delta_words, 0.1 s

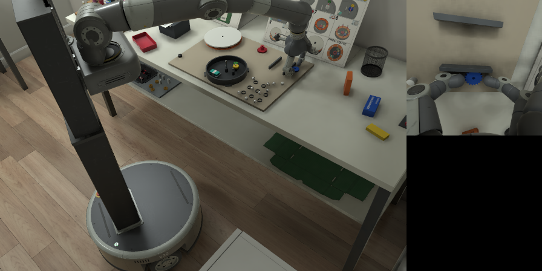R 319 989 1317, 6 99 8, 64 -10 76, 35, tips 0 -30 158, 30 124 157, 0 28 160, -30 125 157. Base. Camera 1847, -7 72 69, 100 9 0

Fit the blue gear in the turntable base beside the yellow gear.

R right 0 close 12t500506500i500500500m500496500r500501499
